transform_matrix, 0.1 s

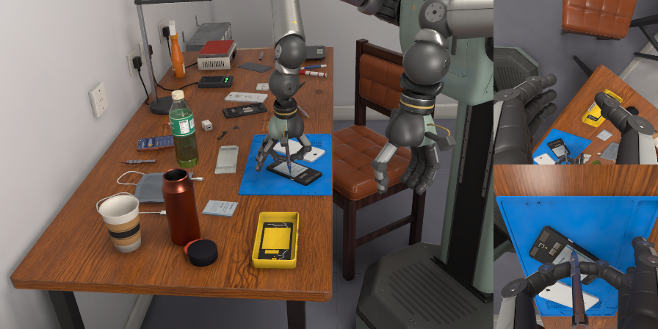R 482 -139 61, -5 -9 -100, 88 -47 0, 5, tips 0 -13 129, 23 81 144, 0 10 131, -23 81 144. L 472 292 216, 18 0 -98, 98 -2 18, 52, tips 0 36 145, 23 -34 146, 0 -34 146, -23 -34 146. Base. Camera 1056 971 770, -33 -80 -49, -90 42 -8
right matrix: 0.466 0.884 -0.050 0.482 0.879 -0.468 -0.086 -0.139 -0.100 -0.004 -0.995 0.061; gripper: 0.005; thumb: 0.000 -0.013 0.129; index: 0.023 0.081 0.144; middle: 0.000 0.010 0.131; ring: -0.023 0.081 0.144
left matrix: 0.014 0.983 0.182 0.472 1.000 -0.015 0.004 0.292 0.007 0.182 -0.983 0.216; gripper: 0.052; thumb: 0.000 0.036 0.145; index: 0.023 -0.034 0.146; middle: 0.000 -0.034 0.146; ring: -0.023 -0.034 0.146
base: 0.000 0.000 0.000

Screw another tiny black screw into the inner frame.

right matrix: 0.458 0.888 -0.042 0.482 0.884 -0.460 -0.078 -0.138 -0.089 -0.002 -0.996 0.059; gripper: 0.000; thumb: 0.000 0.009 0.112; index: 0.023 0.082 0.144; middle: 0.000 -0.023 0.099; ring: -0.023 0.082 0.144
left middle: 0.000 -0.034 0.147; ring: -0.023 -0.034 0.147
